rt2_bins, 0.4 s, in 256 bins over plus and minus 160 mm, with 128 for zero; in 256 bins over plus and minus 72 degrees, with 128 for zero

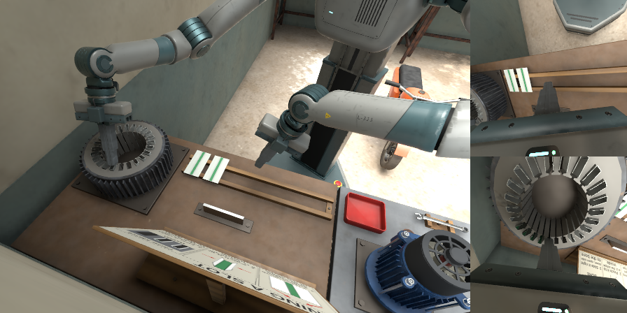R 841 -275 131, 36 29 -89, -62 79 1, 0. L 538 23 106, 13 -30 -94, -37 87 -33, 0. Base. Camera 919 258 670, -48 -42 -77, -68 73 2

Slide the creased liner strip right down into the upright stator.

0 125 130 144 127 126 135 255 128 128 128 128 128 128 255 128 128 128
